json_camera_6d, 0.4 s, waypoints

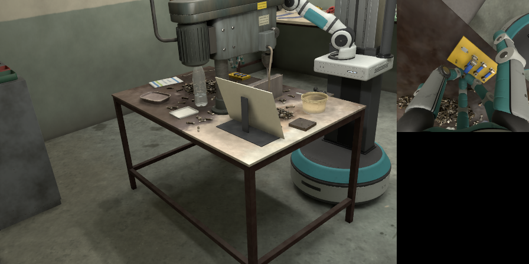R 226 -434 2413, 10 91 41, 35 36 -87, 6, tips 0 -12 146, 89 -29 145, 6 9 146, -6 9 145, -89 -29 145. Base. Camera 728, -9 -90 -42
{"arm": {"position": [0.226, -0.434, 2.413], "rotation": [0.933, -0.227, 0.279, 0.346, 0.358, -0.867], "gripper": 0.006, "thumb": [0.000, -0.012, 0.146], "index": [0.089, -0.029, 0.145], "middle": [0.006, 0.009, 0.146], "ring": [-0.006, 0.009, 0.145], "little": [-0.089, -0.029, 0.145]}, "base": [0.000, 0.000, 0.000]}

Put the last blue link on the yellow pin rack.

{"arm": {"position": [0.211, -0.435, 2.428], "rotation": [0.942, -0.217, 0.256, 0.323, 0.375, -0.869], "gripper": 0.000, "thumb": [0.000, -0.002, 0.140], "index": [0.089, -0.029, 0.146], "middle": [0.001, 0.000, 0.140], "ring": [-0.002, 0.002, 0.141], "little": [-0.089, -0.029, 0.145]}, "base": [0.000, 0.000, 0.000]}
